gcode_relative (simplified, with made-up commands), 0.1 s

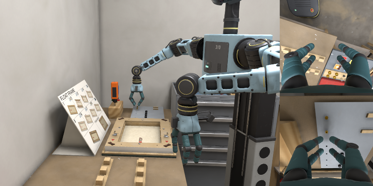R 323 -607 49, 1 5 -100, -96 29 1, 14, tips 19 -15 131, 19 15 131, -19 15 131, -19 -15 131. L 391 335 137, 0 0 -100, 0 100 0, 59, tips 18 38 131, 19 -38 131, -19 -38 131, -19 38 131. Base. Camera 716 1031 503, -24 -95 -22, -97 24 1

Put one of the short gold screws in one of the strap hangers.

T1 G91 G1 X0.0 Y-0.4 Z-2.9 A0.0 B0.0 C0.0 S14.3
T2 G91 G1 X0.0 Y0.0 Z0.0 A0.0 B0.0 C0.0 S59.6
